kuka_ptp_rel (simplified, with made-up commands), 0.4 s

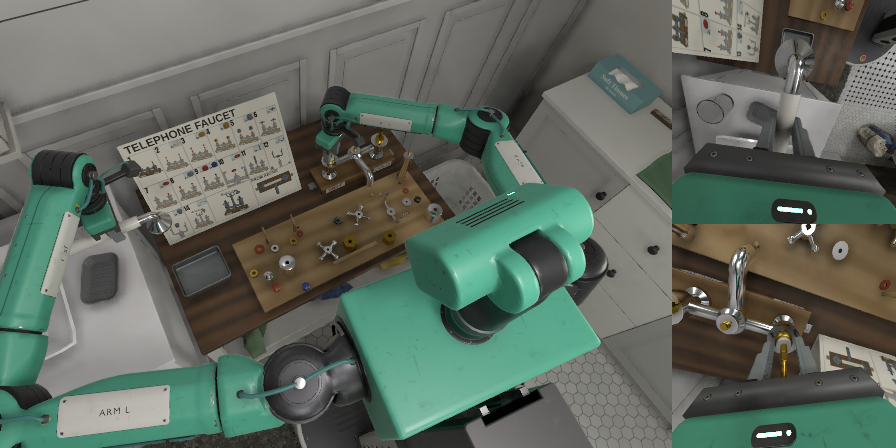R joints 76 18 -87 72 -102 84 -161, 681 -65 134, 0 1 -100, -57 82 1, 33. L joints 101 79 -91 105 -86 99 -56, 506 498 343, 0 0 -100, -99 -13 0, 23. Torso joints 737. Base. Camera -6 270 1141, 41 -23 -88, -38 -92 7

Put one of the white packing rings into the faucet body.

R: PTP_REL {A1 5.19, A2 0.83, A3 2.31, A4 2.82, A5 3.58, A6 5.53, A7 1.40}
L: GRIP(0.0)
